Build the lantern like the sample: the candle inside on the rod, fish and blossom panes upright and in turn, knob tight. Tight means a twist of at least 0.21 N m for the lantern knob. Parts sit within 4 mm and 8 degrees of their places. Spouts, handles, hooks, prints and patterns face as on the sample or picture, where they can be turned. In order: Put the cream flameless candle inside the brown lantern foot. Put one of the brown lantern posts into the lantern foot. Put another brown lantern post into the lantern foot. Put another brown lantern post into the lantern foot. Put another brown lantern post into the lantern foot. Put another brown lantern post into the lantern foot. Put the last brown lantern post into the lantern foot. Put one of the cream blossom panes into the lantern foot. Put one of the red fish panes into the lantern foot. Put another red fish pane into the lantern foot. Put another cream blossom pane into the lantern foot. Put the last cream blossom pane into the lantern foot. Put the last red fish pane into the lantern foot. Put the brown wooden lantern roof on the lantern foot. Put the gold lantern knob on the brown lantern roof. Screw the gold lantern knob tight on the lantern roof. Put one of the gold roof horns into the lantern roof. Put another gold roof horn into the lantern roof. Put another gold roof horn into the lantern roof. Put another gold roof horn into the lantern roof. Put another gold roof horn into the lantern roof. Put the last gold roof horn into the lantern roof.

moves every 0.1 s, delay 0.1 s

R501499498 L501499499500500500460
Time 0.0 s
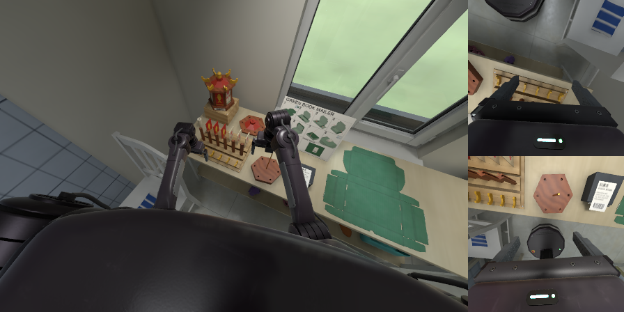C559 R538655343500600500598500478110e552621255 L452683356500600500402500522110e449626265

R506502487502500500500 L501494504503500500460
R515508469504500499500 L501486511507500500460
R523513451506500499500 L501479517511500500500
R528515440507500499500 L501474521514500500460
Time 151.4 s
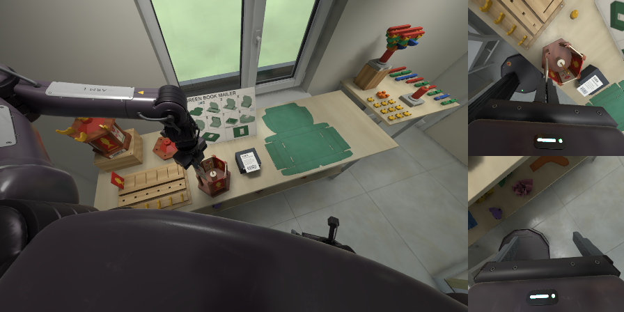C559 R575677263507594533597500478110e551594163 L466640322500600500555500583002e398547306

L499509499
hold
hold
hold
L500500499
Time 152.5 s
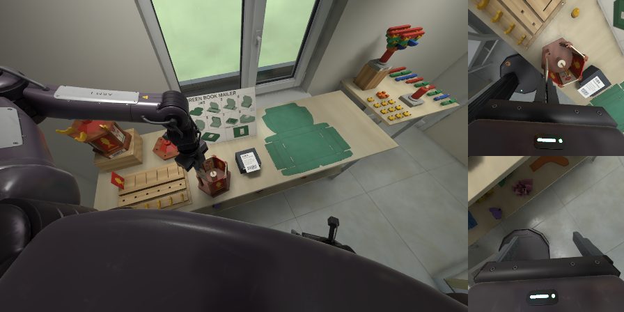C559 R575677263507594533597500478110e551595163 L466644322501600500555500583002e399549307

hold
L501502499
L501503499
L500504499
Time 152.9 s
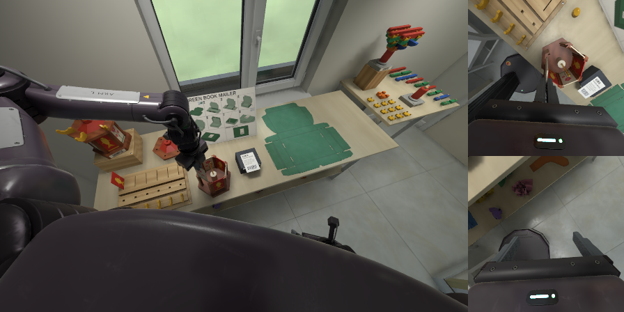C559 R575677263507594533597500478110e551595163 L466645322501600499555501583002e400549307

L500504499
L500504499
L500504499
hold
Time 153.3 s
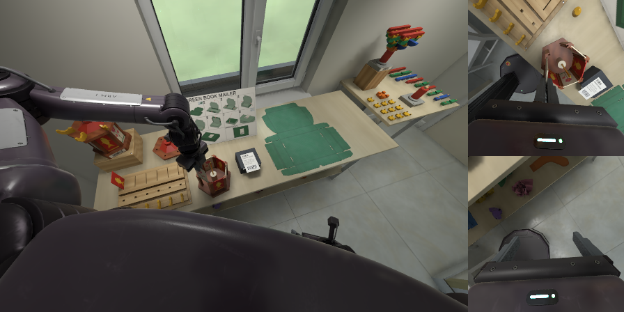C559 R575677263507594533597500478110e551594163 L466647322501600499555500583002e400550308

hold
L500500499
hold
hold
L500509499
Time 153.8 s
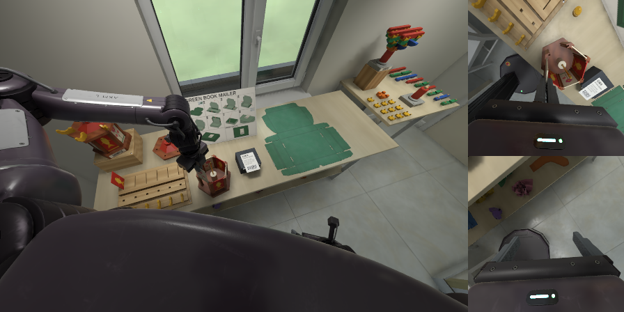C559 R575677263507594533597500478110e551594163 L466648322501600499555500583002e400550308

L501520498
L501530499
L500536499
L500538499e511514507
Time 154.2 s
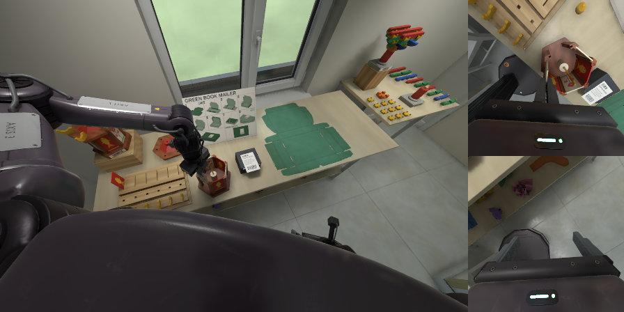C559 R575677263507594533597500478110e551595163 L466658322500600499555501583002e402554309

L500536499
L500529499
L500521498
L500515498
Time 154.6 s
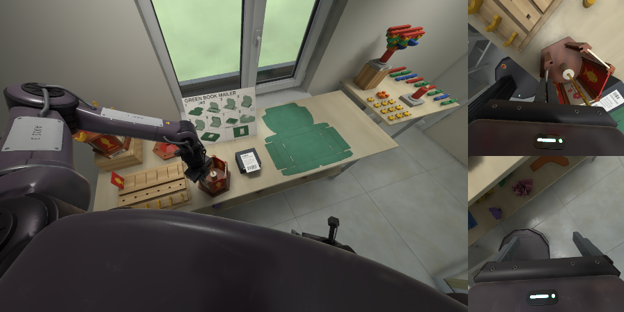C559 R575677263507594533597500478110e551594163 L466673322500600499555501583002e406560312

L500511499
hold
L501501499
hold
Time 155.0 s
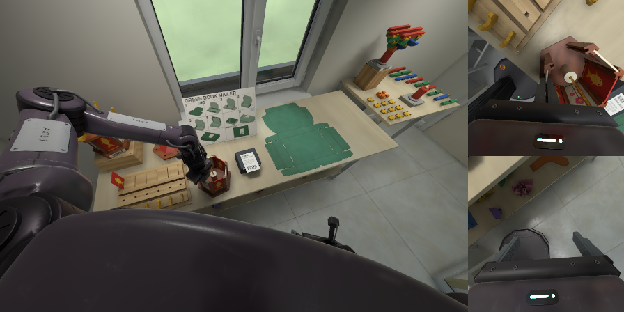C559 R575677263507594533597500478110e551594163 L466677322500600499555501583002e407563312

hold
L500499499
hold
hold
hold
L500500499500500500524
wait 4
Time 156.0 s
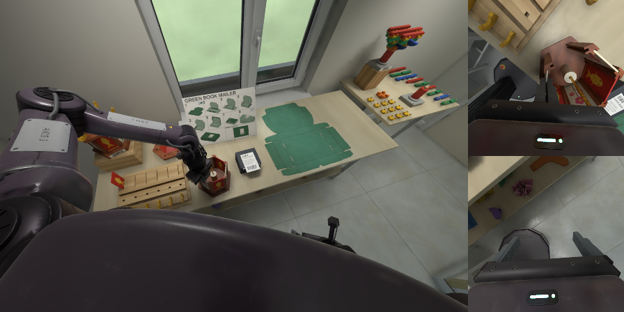C559 R575677263507594533597500478110e551594163 L466677322500600499555501583002e407563312

hold
hold
hold
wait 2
L500490499
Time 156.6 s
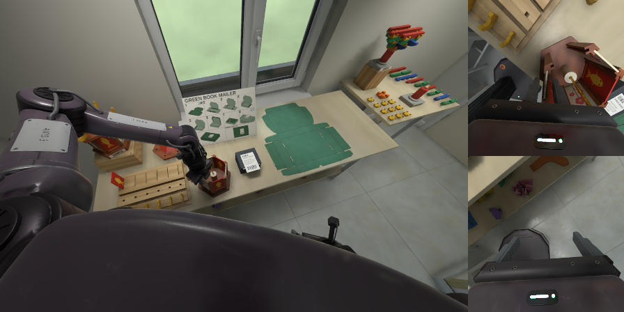C559 R575677263507594533597500478110e551594163 L466677322501600499555501583026e407563312

L500481499
L499481499501499500500
L495486499500497501500
L486490500500491500500
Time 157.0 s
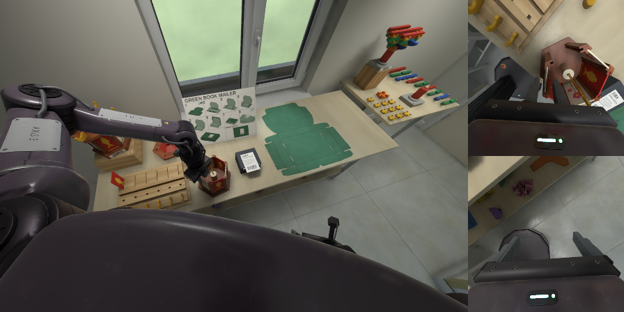C559 R575677263507594533597500478110e551594163 L466671322500600499554500584026e405561311

L476493501500484500500
L464496501500478500500
L456497501500473500500
L453499501500470500500
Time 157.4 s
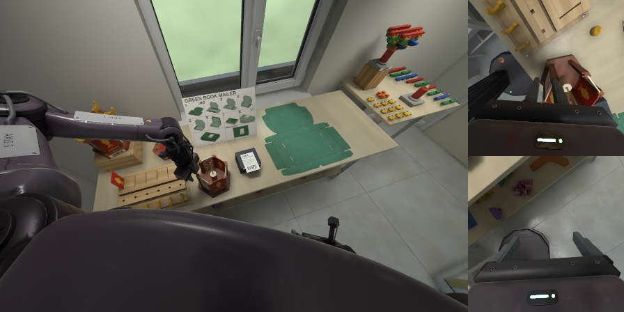C559 R575677263507594533597500478110e551594163 L453668323501600499530501596026e396559304

L453500501500470500500e476494469
L453500501500470500500
L453500502500470501500
L453500501500470501500
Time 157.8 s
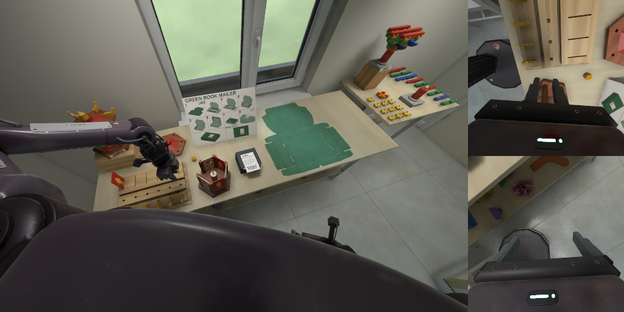C559 R575677264507594533597500478110e551595163 L432668324501600500484501599026e384557289

L453500501500470500500
L453500502500471500500
L453501502500471501500
L453501501500470501500
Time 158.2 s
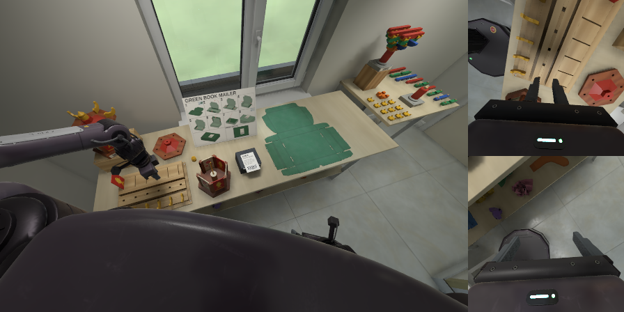C559 R576677264507594533597500478110e552595164 L414668325501600500446501584026e378556276

L453500501500470501500
L453500501500470500500
L453501501500470500500
L453501501500470501500
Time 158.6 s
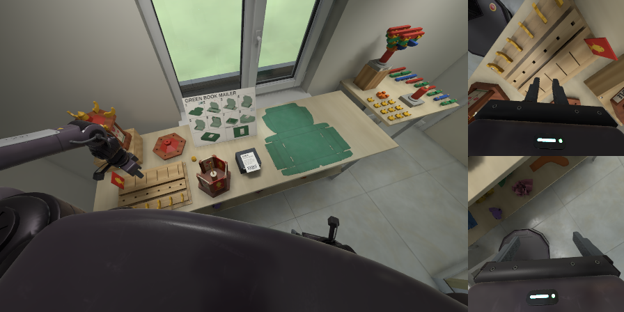C559 R576677264507594533597500478110e552595164 L393669326501600500414501551026e376555269

L454501502501471501500
L454502502501471500500
L454503501500470500500
L458504501500473501500
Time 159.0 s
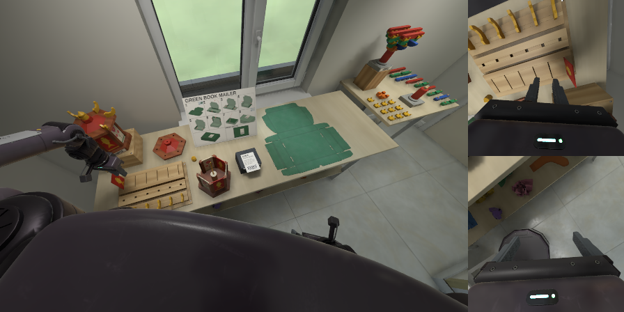C559 R576677264507594533597500478110e552595164 L369671327501600500400501502026e376555268

L464504501500477501500
L475505500500484500500
L485508500500491500500
L494512499500496501500
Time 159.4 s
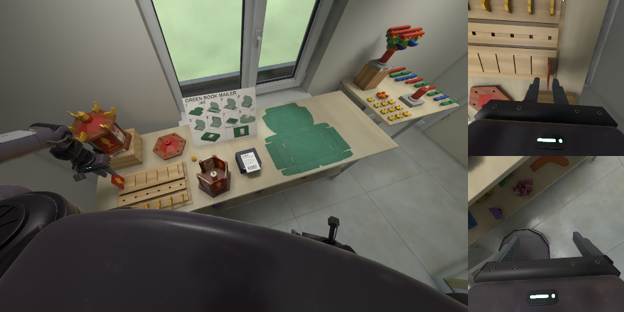C559 R576677264507594533597500478110e552595164 L355673328501600500404501472026e377557273

L499515499
L501516499
L501515499
L501508499
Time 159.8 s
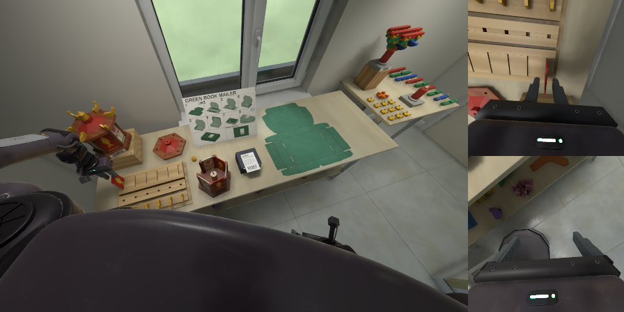C559 R576677264507594533597500478110e552595164 L354679328500600500405500470026e379559277

hold
hold
hold
L501499499
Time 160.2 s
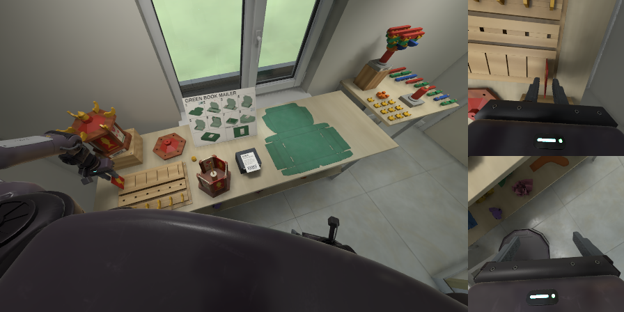C559 R576677264507594533597500478110e552595164 L354682328500600500405500470026e379560279

hold
L500499499500500500474
hold
L501499499
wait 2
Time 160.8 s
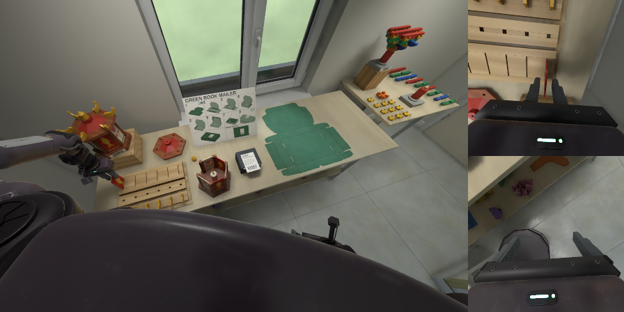C559 R576677264507594533597500478110e552595164 L354682328500600500405500470016e379560279

hold
hold
hold
L501489499
L501480499
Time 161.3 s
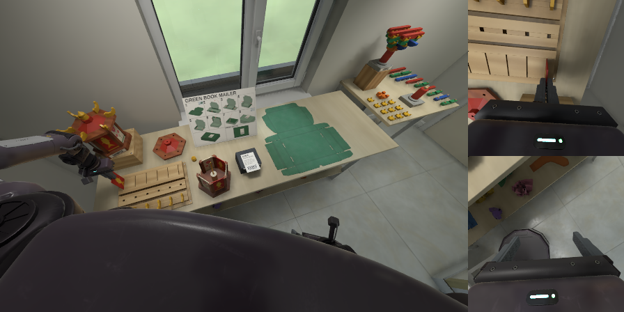C559 R576677264507594533597500478110e552595164 L354682328500600500405500470002e379560279

L501478499
L504481498
L513483500500501500500
L525483502500503500500
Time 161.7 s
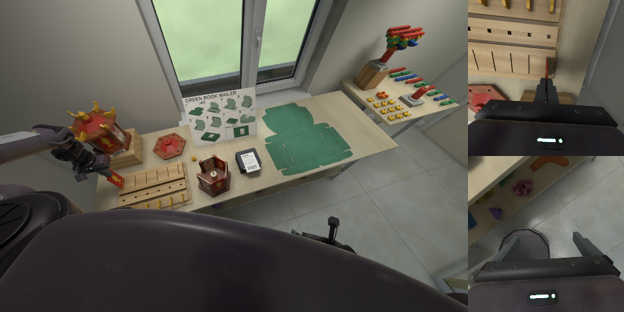C559 R576677264507594533597500478110e552595164 L354675328500600500405500470002e377557274

L539481502500504500500
L550479503500504500500
L556478504500505499500
L557479504500506499500
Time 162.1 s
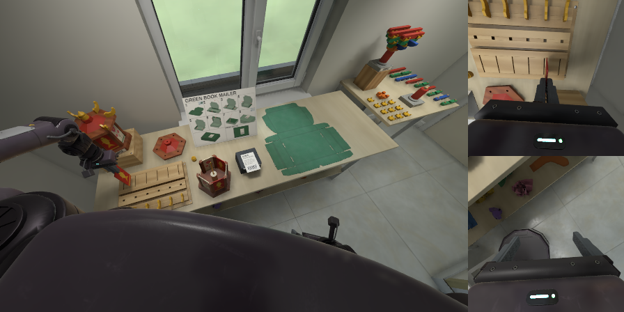C559 R576677264507594533597500478110e552595164 L371666329499600500403500475002e376555268

L557480504500506500500
L558481504500506500500
L558481504499506499500
L558481504499505499500
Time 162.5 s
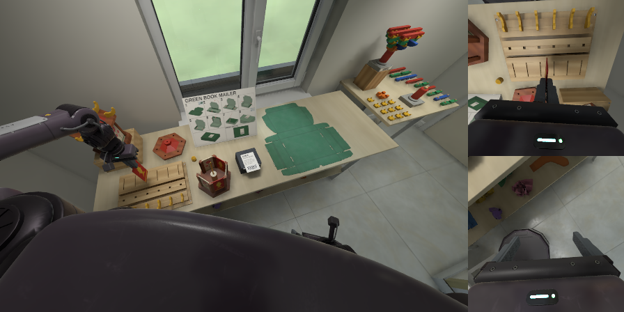C559 R576677264507594533597500478110e552595164 L392658331500600500401500483002e376554269

L558481504500505500500
Re499500500 L558481504500506500500e511497530
L558481504500506500500
L558481505500506500500
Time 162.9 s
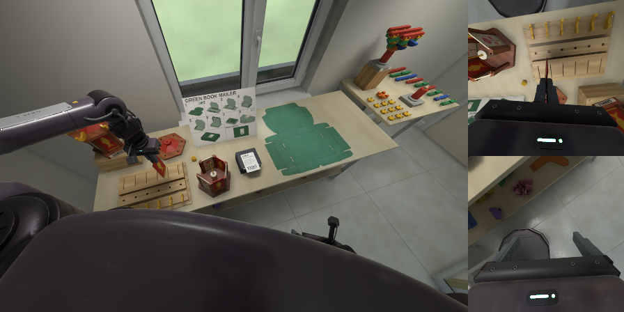C559 R576677264507594533597500478110e552595164 L421649333500600500400500492002e379555279

L558484502499506500500
L557484503500505499500
Re501500500 L551487503500505499500e527493534
L542492502500504500500e526488530
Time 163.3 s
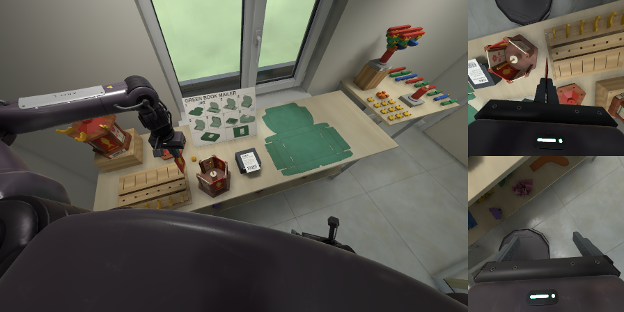C559 R575677263507594533597500478110e551595163 L443643335500600499400500500002e388553296

L528497501500503500500e521491521
L515503500
L506509499
L501512499
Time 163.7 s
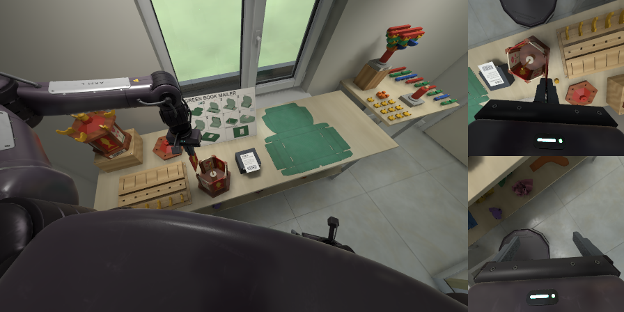C559 R575678263507594533597500478110e551594163 L459641336500600499400500506002e397550305

L499508499
hold
hold
hold
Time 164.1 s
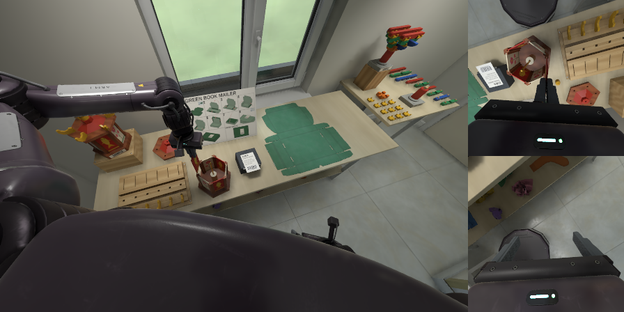C559 R575678263507594533597500478110e551594163 L459645336500600499400500506002e398551306

L500499499
L500500499
hold
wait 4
L500500500
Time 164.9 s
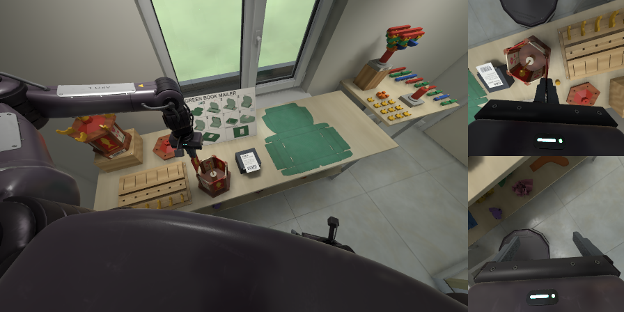C559 R575678263507594533597500478110e551595163 L459645336500600499400500506002e398552306

L500501500
L501502499
L501503499
L500503499
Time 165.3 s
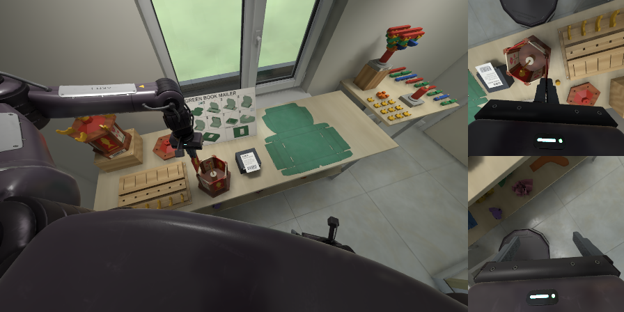C559 R575678263507594533597500478110e551595163 L459646337500600499400500506002e398552306

L500503499
L500503499
L500504499
hold
